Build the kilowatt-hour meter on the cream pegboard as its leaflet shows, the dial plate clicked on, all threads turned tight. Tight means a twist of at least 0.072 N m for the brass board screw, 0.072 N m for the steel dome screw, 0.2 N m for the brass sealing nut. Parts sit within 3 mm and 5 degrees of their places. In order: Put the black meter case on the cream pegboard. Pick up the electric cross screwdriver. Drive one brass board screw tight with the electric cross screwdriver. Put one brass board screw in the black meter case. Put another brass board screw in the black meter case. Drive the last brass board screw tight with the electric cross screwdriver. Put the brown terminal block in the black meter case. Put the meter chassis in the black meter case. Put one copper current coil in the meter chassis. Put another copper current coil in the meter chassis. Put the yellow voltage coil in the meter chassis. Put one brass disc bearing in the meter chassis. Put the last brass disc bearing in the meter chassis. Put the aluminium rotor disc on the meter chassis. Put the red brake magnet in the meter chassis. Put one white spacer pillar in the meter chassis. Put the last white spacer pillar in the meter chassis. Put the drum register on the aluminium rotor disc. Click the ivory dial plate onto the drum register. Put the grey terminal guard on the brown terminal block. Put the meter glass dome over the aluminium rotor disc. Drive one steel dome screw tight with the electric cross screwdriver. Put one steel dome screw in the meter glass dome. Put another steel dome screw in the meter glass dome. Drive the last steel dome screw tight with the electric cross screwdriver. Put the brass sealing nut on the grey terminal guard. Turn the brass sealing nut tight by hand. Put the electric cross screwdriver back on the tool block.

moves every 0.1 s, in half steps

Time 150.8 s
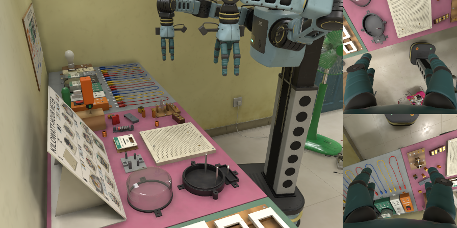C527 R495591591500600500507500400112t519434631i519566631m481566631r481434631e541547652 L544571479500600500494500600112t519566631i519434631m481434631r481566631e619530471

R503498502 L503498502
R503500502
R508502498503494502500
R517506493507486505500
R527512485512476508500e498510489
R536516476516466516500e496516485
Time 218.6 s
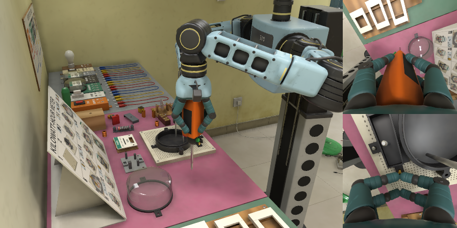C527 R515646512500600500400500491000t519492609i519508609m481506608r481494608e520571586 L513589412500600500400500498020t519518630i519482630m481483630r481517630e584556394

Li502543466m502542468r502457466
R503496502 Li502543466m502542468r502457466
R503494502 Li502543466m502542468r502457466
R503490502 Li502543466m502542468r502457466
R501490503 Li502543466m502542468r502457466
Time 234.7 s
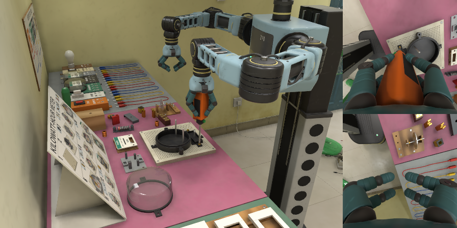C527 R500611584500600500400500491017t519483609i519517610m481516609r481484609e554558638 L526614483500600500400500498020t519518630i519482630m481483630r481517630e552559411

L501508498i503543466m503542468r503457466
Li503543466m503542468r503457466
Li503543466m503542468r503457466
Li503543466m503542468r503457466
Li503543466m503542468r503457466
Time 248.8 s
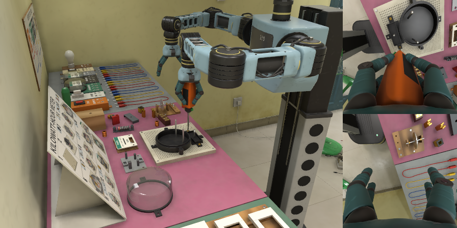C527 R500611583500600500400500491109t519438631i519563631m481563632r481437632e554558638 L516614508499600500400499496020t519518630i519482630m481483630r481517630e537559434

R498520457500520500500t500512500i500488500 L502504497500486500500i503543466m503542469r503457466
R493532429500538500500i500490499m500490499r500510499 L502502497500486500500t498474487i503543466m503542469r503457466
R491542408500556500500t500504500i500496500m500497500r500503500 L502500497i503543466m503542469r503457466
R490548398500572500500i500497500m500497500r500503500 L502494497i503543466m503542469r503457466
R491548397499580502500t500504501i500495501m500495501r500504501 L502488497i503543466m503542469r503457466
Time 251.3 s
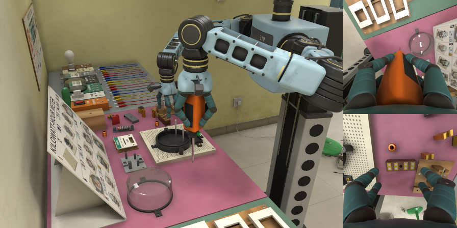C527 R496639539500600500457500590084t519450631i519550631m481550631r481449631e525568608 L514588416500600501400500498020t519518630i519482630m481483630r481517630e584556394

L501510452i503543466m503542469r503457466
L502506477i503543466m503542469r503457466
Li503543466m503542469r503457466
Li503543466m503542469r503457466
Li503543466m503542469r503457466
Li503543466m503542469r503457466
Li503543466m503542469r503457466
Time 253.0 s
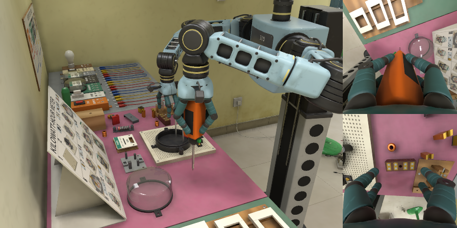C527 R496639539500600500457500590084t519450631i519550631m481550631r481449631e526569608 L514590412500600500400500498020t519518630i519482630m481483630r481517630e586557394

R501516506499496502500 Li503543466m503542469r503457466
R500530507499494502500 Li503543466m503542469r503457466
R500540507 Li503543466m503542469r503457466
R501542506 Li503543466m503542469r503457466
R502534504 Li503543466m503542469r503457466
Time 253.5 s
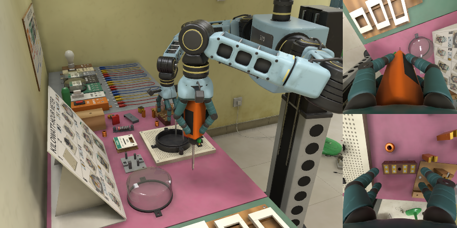C527 R495645540500600500455500589084t519450631i519550631m481550631r481449631e526571608 L514590412500600500400500498020t519518630i519482630m481483630r481517630e586557394

R502524501 Li503543466m503542469r503457466
R503514502 Li503543466m503542469r503457466
R503506502500500500500 Li503543466m503542469r503457466
Li503543466m503542469r503457467
Li503543466m503542469r503457467
Li503543466m503542469r503457466
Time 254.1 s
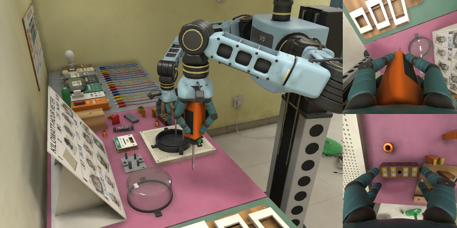C527 R495648540500600500455500589084t519450631i519550631m481550631r481449631e526572607 L514590412500600500400500498020t519518630i519482630m481483630r481517630e586557394

Li503543466m503542469r503457466
Rt500507500i500495500m500494500r500506500 Li503543466m503542469r503457466
R502500501 Li503543466m503542469r503457467
Rt500506500m500494500r500506500 Li503543466m503542469r503457467
Rt500501500i500495500m500495500r500506500 Li503543467m503542470r503457467
Ri500495500 Li503543467m503542470r503457467
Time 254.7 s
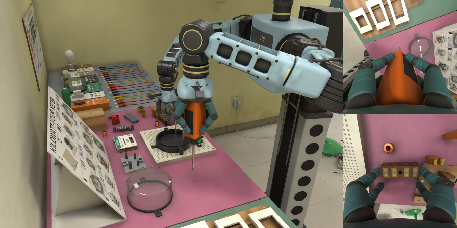C527 R495648539500600500455500589074t519456631i519546631m481543631r481457631e526572607 L514590412500600500400500498020t519518630i519482630m481483630r481517630e586557394

Rt500505500i500495500m500494500r500506500 Li503543467m503542470r503457467
Rt500512500i500488500m500487500r500512500 Li503543466m503542469r503457467
Rt500517499i500480499m500480498r500519498 Li503543466m503542469r503457467
Rt500514500i500481499m500485499r500515499 Li503543467m503542470r503457467
R501496503t500509500i500486500m500496500r500503500 Li503543467m503542470r503457467
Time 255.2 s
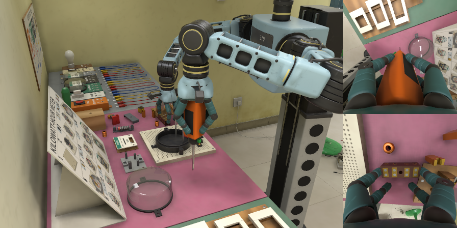C527 R495648539500600500455500589070t519458631i519545631m481527630r481473630e526572607 L514590412500600500400500498020t519518630i519482630m481483630r481517630e586557394

R501488503t500506500i500490500m500506501r500494501 Li503543467m503542470r503457467
R502470504t500504500i500493500m500510501r500490501 Li503543467m503542470r503457467
R507448497t500503500i500495500m500510501r500490501 Li503543467m503542470r503457467
R522430476500502500500t500502500i500496500m500508500r500492500 Li502543467m503542470r503457467
R538420449500504500500t500501500i500497500m500506500r500494500 Li502543467m503542470r503457467
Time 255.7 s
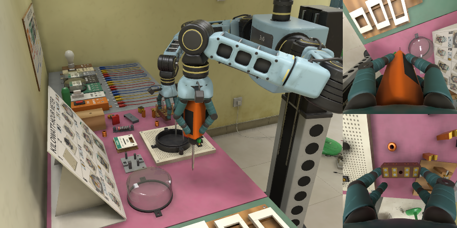C527 R497641538500600500455500589072t519458631i519546631m481537631r481463631e526570608 L514590412500600500400500498020t519518630i519482630m481483630r481517630e586557394

R559428419500506500500m500505500r500495500 Li502543467m503542470r503457467
R572440399500508500500t500501500i500498500e472478435 Li502543467m503542470r503457467
R584454386500508500500e469482415 Li502543467m503542470r503457467
R589462382500510500500t500505500i500492500m500496500r500504500 Li502543467m503542470r502457467
R590468380500510500500t500508500i500486501m500490500r500510500 Li502543467m503542470r502457467
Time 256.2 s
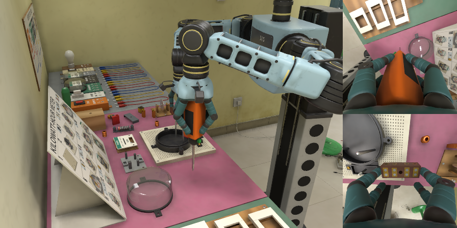C527 R511630518500600500460499592072t519458631i519546631m481539631r481461631e521566595 L514590412500600500400500498020t519518630i519482630m481483630r481517630e585557394

R589474382498510499500t500510500i500484500m500488499r500512499 L502494504i502543467m503542470r502457467
R585486388t500508500i500488501m500494500r500506500 Li502543467m503542470r502457467
R574502403498506499500t500505500i500492500m500501500r500499500 Li502543467m503542470r502457467
R555520431t500504500i500494500m500506500r500494500 Li502543467m503542470r502457467
R533532460t500502500i500495500m500507500r500493500 Li502543467m503542470r502457467
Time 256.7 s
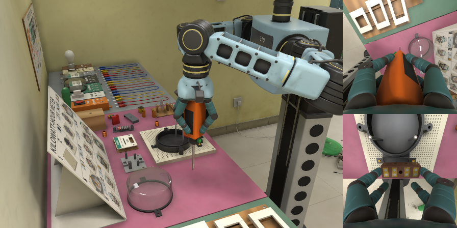C527 R525630498500600501465499594072t519458631i519546631m481534631r481465631e519566575 L514590412500600500400500498020t519518630i519482630m481483630r481517630e585557394

R516530484i500496500m500507500r500493500 Li502543467m503542470r502457467
Rt500501500i500497500 Li502543467m503542470r502457467
Rm500504500r500496500 Li502543467m503542470r502457467
Li502543467m503542470r502457467
R502498501t500505500i500491500m500496500r500504500 Li502543467m503542470r502457467
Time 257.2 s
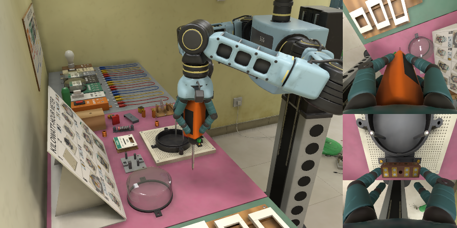C527 R526633497500600500465500594073t519457631i519546631m481540631r481459631e519568573 L514590412500600500400500498020t519518630i519482630m481483630r481517630e585557394

Rt500509500i500486500m500490500r500510500 Li502543467m503542470r502457467
R502498501t500511499i500483499m500487499r500513499 Li502543467m503542470r502457467
R503502499t500509500i500487500m500493500r500507500 Li502543467m503542470r502457467
R501504498t500506500i500490500m500501500r500499500 Li502543467m503542470r502457467
R501506498t500504500i500493500m500506500r500494500 Li502543467m503542470r502457467
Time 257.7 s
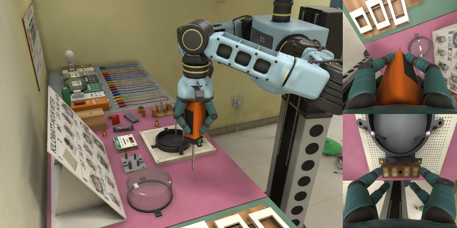C527 R526633496500600500465500594071t519458631i519545631m481531631r481468631e519568572 L514590412500600500400500498020t519518630i519482630m481483630r481517630e585557394

R503506499t500503500i500495500m500508500r500492500 Li502543467m503542470r502457467
R503508502t500502500i500496500m500507500r500493500 Lt499473487i502543467m503542470r502457467
R503510502t500501500i500497500m500506500r500494500 Li502543467m502542470r502457467
R502510504 Li502543467m502542470r502457467
R503510502i500498500m500503500r500497500 Li502543467m502542470r502457467
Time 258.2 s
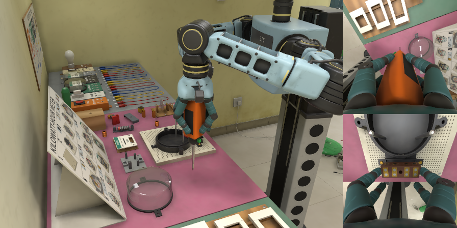C527 R526635496500600500465500594073t519457631i519546631m481539631r481460631e519569572 L514590412500600500400500498019t519518630i519482630m481483630r481517630e585557394

Rt500503500i500494500m500499500r500501500 Li502543467m502542470r502457467
R502504501t500507500i500489500m500494500r500506500 Li502543467m503542470r502457467
Rt500508500i500486500m500491500r500509500 Li502543467m503542470r502457467
Ri500487500 Li502543467m503542470r502457467
Rt500505500i500491500m500499500r500501500 Li502543467m503542470r502457467
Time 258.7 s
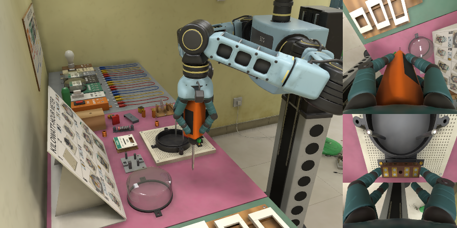C527 R526636496500600500465500594071t519458631i519546631m481533631r481466631e519570572 L514590412500600500400500498019t519518630i519482630m481483630r481517630e585557394

Rt500504500i500494500m500504500r500496500 Li502543467m503542470r502457467
Rt500502500i500496500m500507500r500493500 Li502543467m503542470r502457467
R502504504t500501500i500497500m500506500r500494500 Li502543467m503542470r502457467
R502510504m500505500r500495500 Li502543467m503542470r502457467
R502518504t500501500i500498500 Li502543467m503542470r502457467
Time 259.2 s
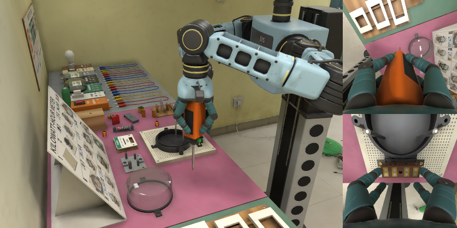C527 R526637496500600500465500594073t519457631i519546631m481539631r481460631e519570572 L514590412500600500400500498019t519518630i519482630m481483630r481517630e585557394

R503522502t500502500i500495500m500501500r500499500 Li502543467m503542470r502457467
R503524502t500506500i500490501m500494500r500506500 Li502543467m503542470r502457467
R503524502t500509500i500485501m500490500r500510500 Li502543467m503542470r502457467
R502520504i500485500r500510499 Li502543467m503542470r502457467
R502514501t500507500i500489500m500497500r500504500 Li502543467m503542470r502457467
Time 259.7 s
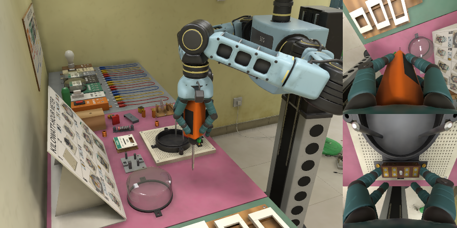C527 R526642496500600500465500594071t519458631i519545631m481532631r481468631e519572571 L514590412500600500400500498019t519518630i519482630m481483630r481517630e585557394

R502508501t500505500i500492500m500503500r500497500 Li502543467m503542470r502457467
R502504501t500503500i500494500m500506500r500494501 Li502543467m503542470r502457467
Rt500502500i500496500m500506500r500493500 Li502543467m503542470r502457467
Ri500496500m500506500r500494500 Li502543467m503542470r502457467
Rt500501500i500497500r500495500 Li502543467m503542470r502457467
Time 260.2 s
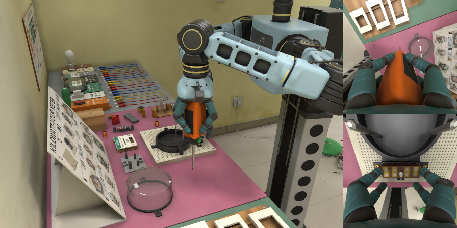C527 R526643496500600500465500594073t519458631i519546631m481538631r481462631e520573571 L514590412500600500400500498019t519518630i519482630m481483630r481517630e585557394

Ri500497500m500504500 Li502543467m503542470r502457467
Rt500503500i500494500m500499500r500501500 Li502543467m503542470r502457467
Rt500506500i500488500m500493500r500507500 Li502543467m503542470r502457467
R502500504i500490500m500493500 Li502543467m503542470r502457467
Rt500501500i500498500m500499500r500501500 Li502543467m503542470r502457467
Rt500498500i500502500m500506500r500494500 Li502543467m503542470r503457467
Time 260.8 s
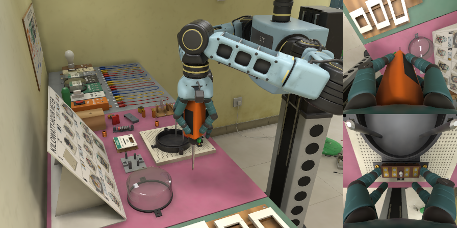C527 R526643496500600500465500594072t519458631i519546631m481535631r481465631e520573571 L514590412500600500400500498019t519518630i519482630m481483630r481517630e585557394

Rt500496500i500505500m500509500r500491500 Li502543467m503542470r503457467
Rt500495500i500506500m500509500r500491500 Li502543467m503542470r503457467
Ri500504500m500507500r500493500 Li502543467m503542470r503457467
Ri500499500m500506500r500495500 Li502543467m503542470r503457467
R502498501i500497500 Li502543467m503542470r503457467
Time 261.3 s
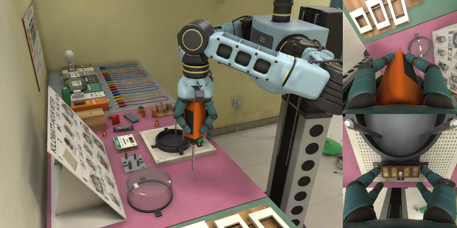C527 R526643496500600500465500594083t519452631i519551631m481546631r481454631e520573571 L514590412500600500400500498019t519518630i519482630m481483630r481517630e585557394

Rr500498500 Li503543467m503542470r503457467
Li503543467m503542470r503457467
Li503543467m503542470r503457467
Li503543467m503542470r503457467
R502494501 Li503543467m503542470r503457467
R502474501 Li503543467m503542470r503457467
R499448502500504500500 Li503543467m503542470r503457467
R489416502502520497500 Li503543467m503542470r503457467
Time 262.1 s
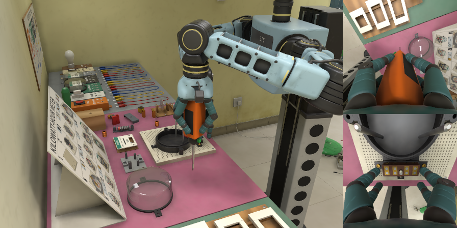C527 R526640496500600500465500594080t519452631i519548631m481548631r481452631e519572571 L514590412500600500400500498019t519518630i519482630m481483630r481517630e585557394

R474398502504540491500 Li503543467m503542470r503457467
R448402501503560485500 Li503543467m503542470r503457467
R427422500501574481500 Li503543467m503542470r503457467
R411446499499582480500 Li503543467m503542470r503457467
R405466500498586482500 Li503543467m503542470r503457467
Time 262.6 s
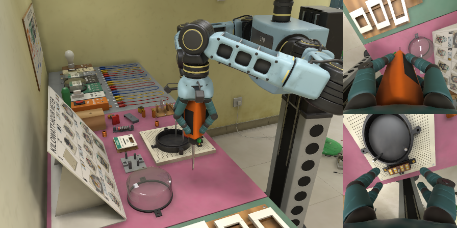C527 R516624496509600500502500600080t519452631i519548631m481548631r481452631e519566572 L514590412500600500400500498019t519518630i519482630m481483630r481517630e585557394

R405480500496586481500 Li503543467m503542470r503457467
R410490501495586482500 Li503543467m503542470r503457467
R410494501491586484500 Li503543467m503542470r503457467
R411496502489586485500 Li503543467m503542470r503457467
R408500502487586486500 Li503543467m503542470r503457467
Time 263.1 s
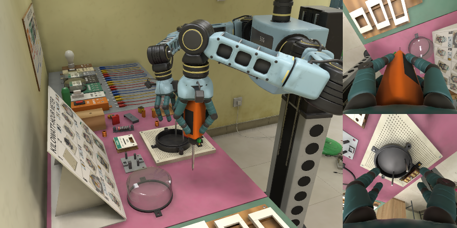C527 R500621495518598490551499586080t519452631i519548631m481548631r481452631e519567572 L514590412500600500400500498019t519518630i519482630m481483630r481517630e585557394

R408504502485586487500 Li503543467m503542470r503457467
R407512501485584490500 Li503543467m503542470r503457467
R407522501483584493500 Li503543467m503542470r503457467
R414540501482578495500 Li503543467m503542470r503457467
R427556503483572496500 Li503543467m503542470r503457467
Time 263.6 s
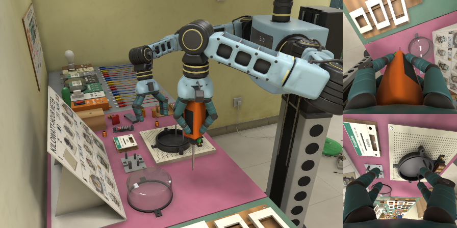C527 R480624494514594469592499540080t519452631i519548631m481548631r481452631e519570572 L514590412500600500400500498019t519518630i519482630m481483630r481517630e585557394

R449564503487558498500 Li503543467m503542470r503457467
R471560504490542500500 Li503543467m503542470r503457467
R489542502493526503500 Li503543467m503542470r503457467
Li503543467m503542470r503457467
Li503543467m503542470r503457467
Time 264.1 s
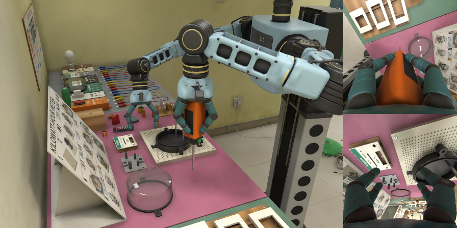C527 R472634494505591460599500512080t519452631i519548631m481548631r481452631e520576574 L514590412500600500400500498019t519518630i519482630m481483630r481517630e585557394

Li503543467m503542470r503457467
Li503543467m503542470r503457467
Li503543467m503542470r503457467
Li503543467m503542470r503457467 B501500502
Li503543467m503542470r503457467 B506500512
Lt498473486i503543467m503542470r503457467 B514501529
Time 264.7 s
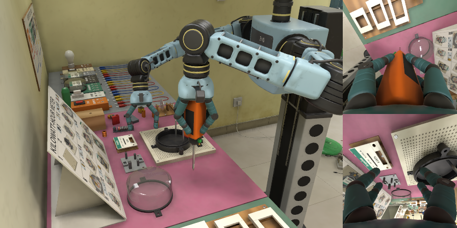C527 R472634493505591459599500512080t519452631i519548631m481548631r481452631e519576573 L514590412500600500400500497019t519518630i519482630m481483630r481517630e586557393

Li503543467m503542470r503457467 B522502547
Li503543467m503542470r503457467 B527503558
Li503543467m503542470r503457467 B529503561
Li503543467m503542470r503457467 B526503555
R504496505 Li503543467m503542470r503457467 B520502542
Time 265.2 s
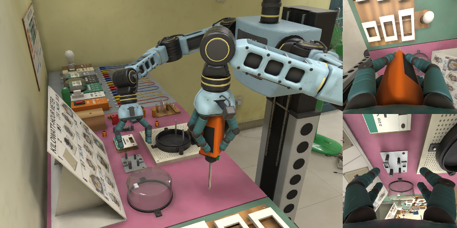C527 R467635463513591461595500531080t519452631i519548631m481548631r481452631e498576552 L524590391500600500402500478020t519518630i519482630m481483630r481517630e598557388

Li503543467m503542470r503457467 B510501523
Li503543467m503542470r503457467
Li503543467m503542470r503457467
Li503543467m503542470r503457467
Li503543467m503542470r503457467
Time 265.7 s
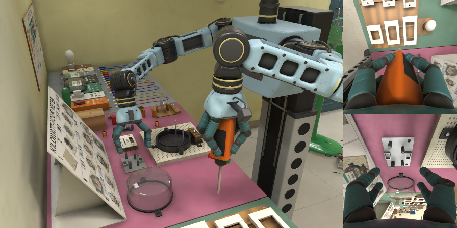C527 R468634457514591461594500535080t519452631i519548631m481548631r481452631e494576547 L528589388499600500403499474020t519518630i519482630m481483630r481517630e601557387

Li503543467m503542470r503457467
Li503543467m503542470r503457467
Li503543467m503542470r503457467
Li503543467m503542470r503457467
Li503543467m503542470r503457467
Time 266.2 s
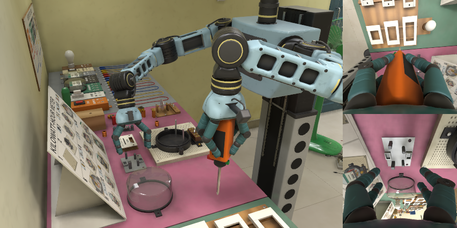C527 R467634457514591462594500535080t519452631i519548631m481548631r481452631e495576547 L528590388500600500403500474020t519518630i519482630m481483630r481517630e601557387

Li503543467m503542470r503457467
Li503543467m503542470r503457467
Li503543467m503542470r503457467
Li503543467m503542470r503457467
R502504504 Li503543467m503542470r503457467
R501522498 Li503543467m503542470r503457467
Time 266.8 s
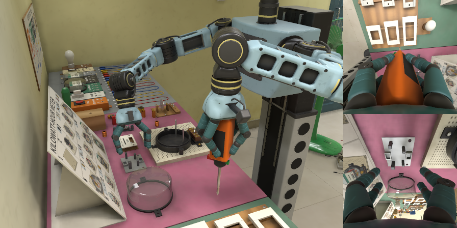C527 R467635457514591462594500535080t519452631i519548631m481548631r481452631e495576547 L527590388500600500403500474020t519518630i519482630m481483630r481517630e601557387

R501534496500498500500 Li503543467m503542470r503457467
R501530496 Li503543467m503542470r503457467
Li503543467m503542470r503457467
Li503543467m503542470r503457467
R502502504 Li503543467m503542470r503457467
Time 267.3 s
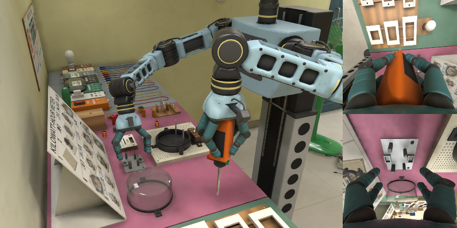C527 R467639456515591462593500536080t519452631i519548631m481548631r481452631e496578544 L527590388500600500403500474020t519518630i519482630m481483630r481517630e601557387

Li503543467m503542470r503457467
Li503543467m503542470r503457467
R502502504 Li503543467m503542470r503457467
R499516504500502500500 Li503543467m503542470r503457467
R499530504 Li503543467m503542470r503457467
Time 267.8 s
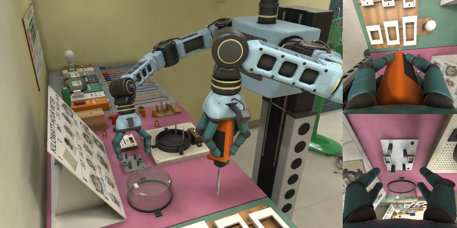C527 R467640456514591462593500535080t519452631i519548631m481548631r481452631e496579544 L527590388500600500403500474020t519518630i519482630m481483630r481517630e601557387

R499542504 Li503543467m503542470r503457467
R501542503 Li503543467m503542470r503457467
R501534503 Li503543467m503542470r503457467
R503524502 Li503543467m503542470r503457467
Li503543467m503542470r503457467
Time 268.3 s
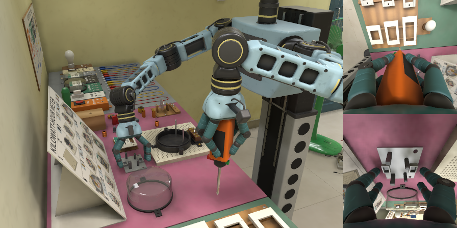C527 R467648456515591462594500535080t519452631i519548631m481548631r481452631e498582542 L527590388500600500403500474020t519518630i519482630m481483630r481517630e601557387

Li503543467m503542470r503457467
Li503543467m503542470r503457467
Li503543467m503542470r503457467
Li503543467m503542470r503457467
Li503543467m503542470r503457467
Li503543467m503542470r503457467
R499498504 Li503543467m503542470r503457467
Li503543467m503542470r503457467
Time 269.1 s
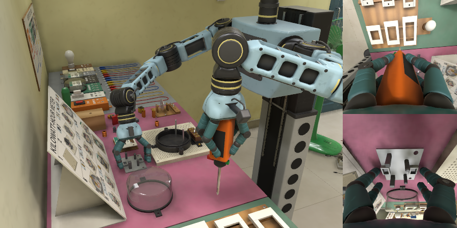C527 R467648456514591462594500535080t519452631i519548631m481548631r481452631e498582542 L527590388500600500403500474020t519518630i519482630m481483630r481517630e601557387

Li503543467m503542470r503457467
Li503543467m503542470r503457467
Li503543467m503542470r503457467
Li503543467m503542470r503457467
Li503543467m503542470r503457467
Li503543467m503542470r503457467
Li503543467m503542470r503457467
Li503543467m503542470r503457467
R502496504 Li503543467m503542470r503457467
Li503543467m503542470r503457467
Li503543467m503542470r503457467
Li503543467m503542470r503457467
Li503543467m503542470r503457467
Li503543467m503542470r503457467
Li503543467m503542470r503457467
Rt500502500i500497500 Li503543467m503542470r503457467
Rt500516500i500491501 Li502543467m503542470r503457467
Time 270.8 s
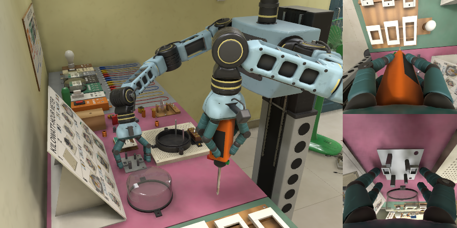C527 R467648456514591462594500535080t519452631i519548631m481548631r481452631e498582542 L527590388500600500403500474020t519518630i519482630m481483630r481517630e601557387

Rt500513501 Li502543467m503542470r503457467
Rt500511501i500491500 Li502543467m503542470r503457467
Rt500509501i500491500 Li502543467m503542470r503457467
Rt500510501 Li502543467m503542470r503457467
Li502543467m503542470r503457467
Ri500490500 Li502543467m503542470r503457467
Li502543467m503542470r503457467
Li502543467m503542470r503457467
Li502543467m503542470r502457467
Li502543467m503542470r502457467
Li502543467m503542470r502457467
Li502543467m503542470r502457467
Li502543467m503542470r502457467
Li502543467m503542470r502457467
R503496502 Li502543467m503542470r502457467
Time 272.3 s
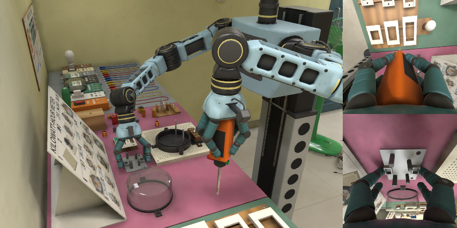C527 R467648456514591462594500535067t519463633i519546631m481548631r481452631e498582542 L527590388500600500403500474020t519518630i519482630m481483630r481517630e601557387

R503492502 Li502543467m503542470r502457467
R505474503 Li502543467m503542470r502457467
R505452506 Li502543467m503542470r502457467
R524426522 Li502543467m503542470r502457467
R550410540 Li502543467m503542470r502457467
